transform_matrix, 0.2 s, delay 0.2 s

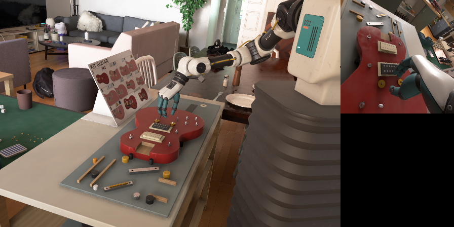R 362 -388 105, 0 -1 -100, 87 50 0, 29, tips 15 24 125, 23 68 125, 7 69 125, -10 40 66, -21 39 60. Base. Camera 611 739 604, -20 -90 -40, -98 18 9
matrix: -0.498 0.867 0.001 0.362 0.867 0.498 -0.010 -0.388 -0.009 -0.005 -1.000 0.105; gripper: 0.029; thumb: 0.015 0.024 0.125; index: 0.023 0.068 0.125; middle: 0.007 0.069 0.125; ring: -0.010 0.040 0.066; little: -0.021 0.039 0.060
base: 0.000 0.000 0.000

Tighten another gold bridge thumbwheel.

matrix: -0.883 0.468 0.002 0.352 0.468 0.883 -0.002 -0.383 -0.003 0.000 -1.000 0.106
